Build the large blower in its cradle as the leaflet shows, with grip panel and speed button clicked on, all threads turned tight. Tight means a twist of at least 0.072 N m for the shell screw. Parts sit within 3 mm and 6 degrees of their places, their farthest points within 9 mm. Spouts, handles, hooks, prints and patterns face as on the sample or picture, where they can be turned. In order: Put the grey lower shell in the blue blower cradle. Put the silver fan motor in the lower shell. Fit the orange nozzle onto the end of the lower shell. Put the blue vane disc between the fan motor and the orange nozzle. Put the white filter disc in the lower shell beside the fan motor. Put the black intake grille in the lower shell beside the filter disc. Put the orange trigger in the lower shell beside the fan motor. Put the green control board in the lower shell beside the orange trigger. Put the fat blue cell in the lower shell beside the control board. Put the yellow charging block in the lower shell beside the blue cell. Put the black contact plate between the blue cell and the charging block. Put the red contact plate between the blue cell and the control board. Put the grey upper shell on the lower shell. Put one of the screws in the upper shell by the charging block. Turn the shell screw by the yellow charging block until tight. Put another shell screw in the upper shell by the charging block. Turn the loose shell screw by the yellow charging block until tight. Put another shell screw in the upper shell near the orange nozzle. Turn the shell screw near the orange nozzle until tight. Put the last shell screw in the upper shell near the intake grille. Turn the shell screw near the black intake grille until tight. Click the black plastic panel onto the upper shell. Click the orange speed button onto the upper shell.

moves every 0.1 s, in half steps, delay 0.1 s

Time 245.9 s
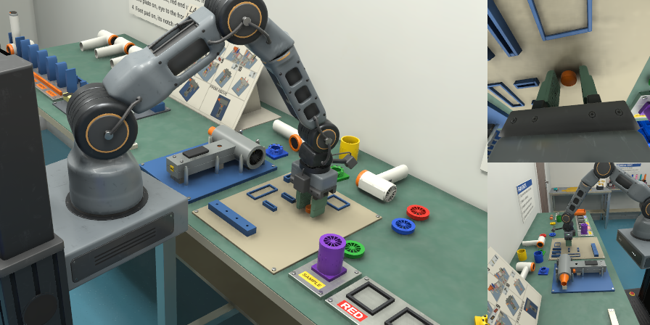C528 R545696555500600500564500423030e499578535

hold
hold
R500496500
R500482500
R500462500
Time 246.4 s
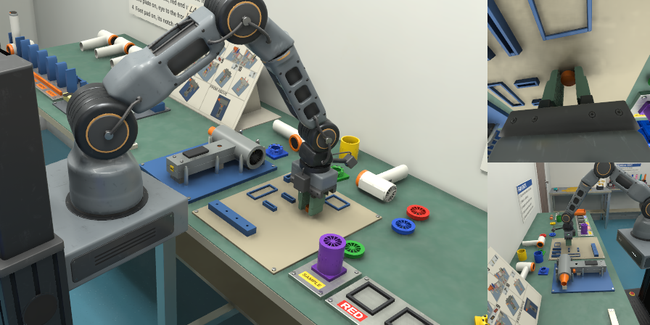C528 R545696555499600500564500423022e499577535

R500440502
R496426506
R476428522
R455438541
R440464558
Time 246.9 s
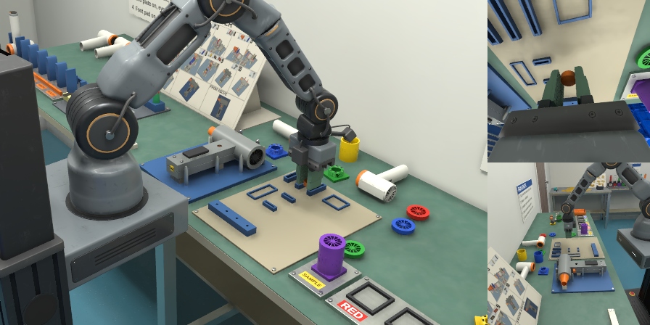C528 R541679558500600500564500423022e491567533

R431488565
R427498569500502502500
R427500569
R427502569
R427500569
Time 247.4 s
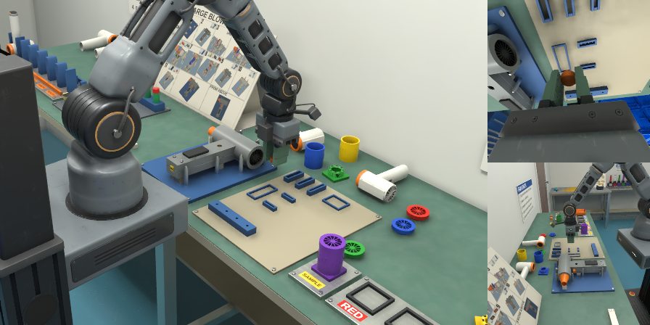C528 R522676576499600499564500423022e479562540

R427500569
R427500569
R427500569
R427502569
R433506563
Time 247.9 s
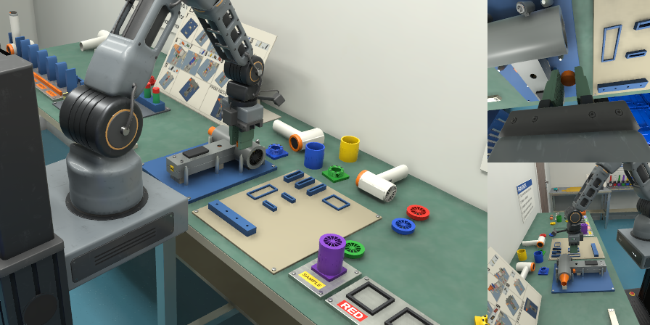C528 R501675594500600499564500423022e470561549

R444510552
R461516535
R478522520
R491516509
hold
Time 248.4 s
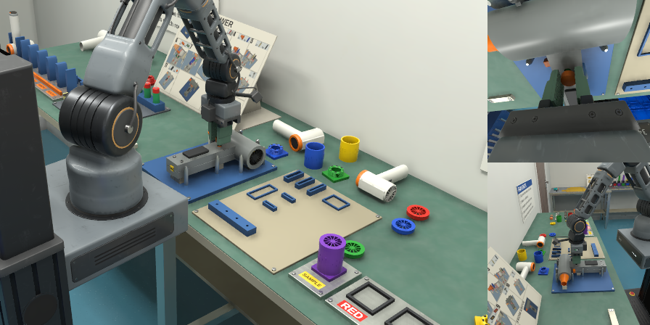C528 R490680605499600499564500423022e465564556

hold
R500504500
R500510500
R500514500
R502512500
hold
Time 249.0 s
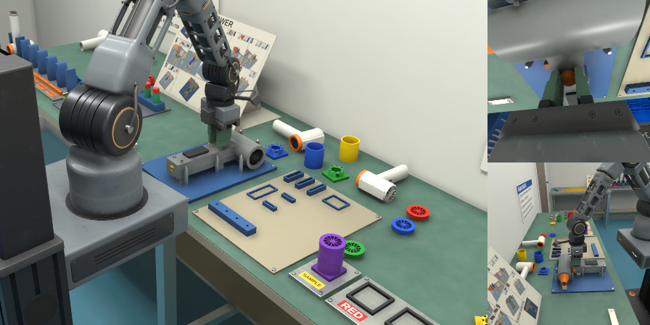C528 R490682605499600499564500423022e465566558

R500504500
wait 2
R500510500
R500518500
R500526500
R500530500
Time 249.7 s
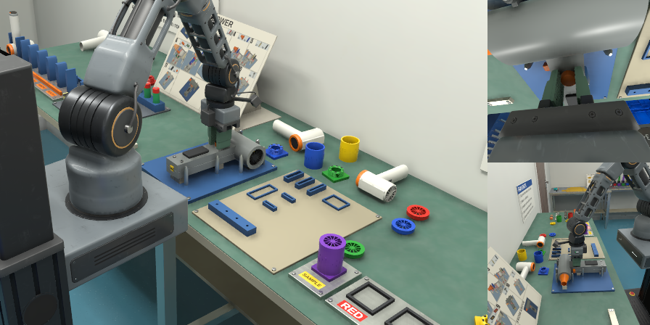C528 R490682605499600500564500423022e466566558

R500532500
hold
R500526500
R500520500
R500508500
R500500500
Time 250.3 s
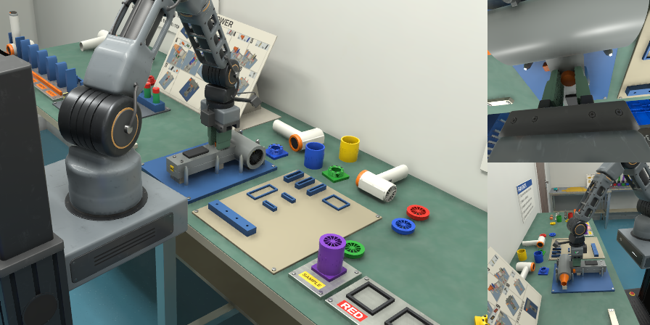C528 R490682605500600500564500423022e466566558

R500498500
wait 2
R500496500500502500525
hold
R500498500500500500500
hold
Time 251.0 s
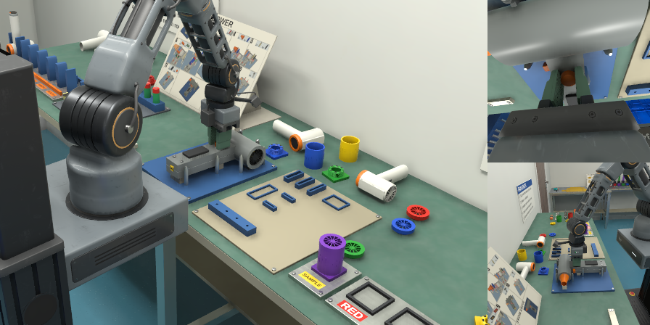C528 R490682605499600500563500422026e465566558

hold
hold
R500490500
R500470500
R498450494
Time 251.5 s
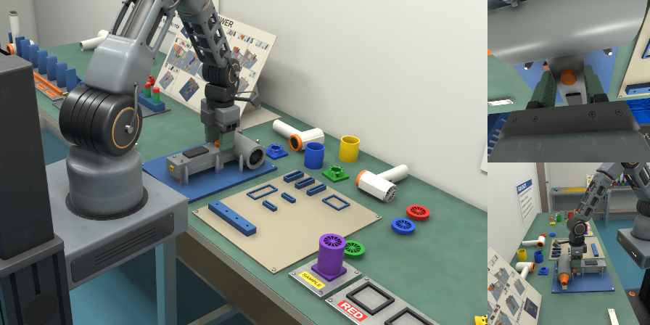C528 R490681605499600499563500423047e465565557

R497434482
R493430463
R488436443
R485448431
R485456431
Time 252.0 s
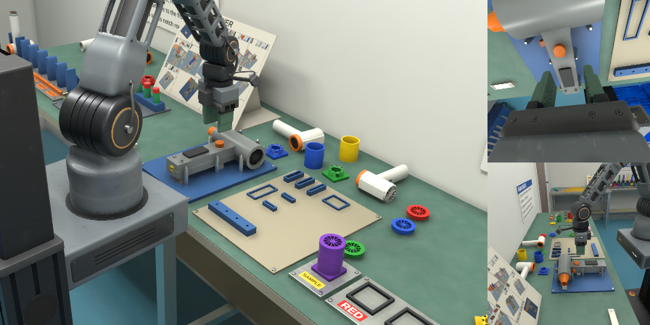C528 R488665597500600500563500423047e459555544

R488464441
R491474457
R494484473
hold
hold
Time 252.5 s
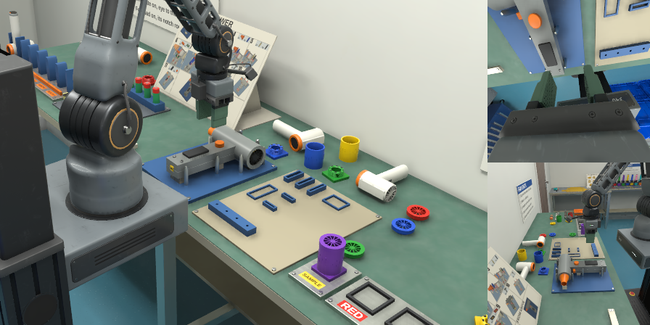C528 R486656583499600500563500423047e453548531

hold
R500500500
hold
hold
hold
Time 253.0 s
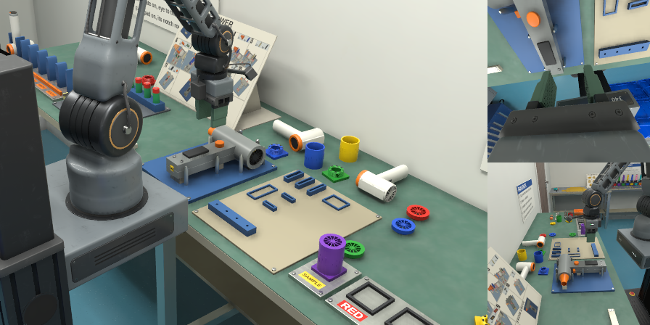C528 R486656583499600500563500423047e453548530

hold
hold
hold
hold
hold
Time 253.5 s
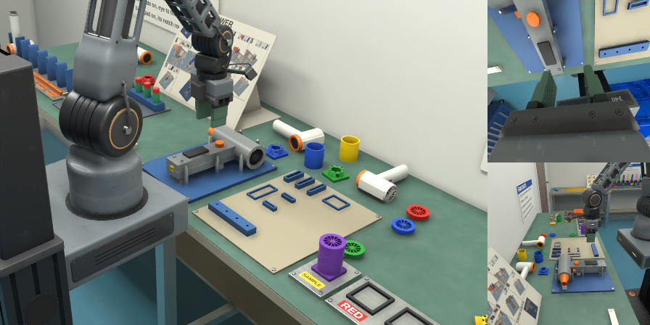C528 R486656583499600500563500423047e453548530

done
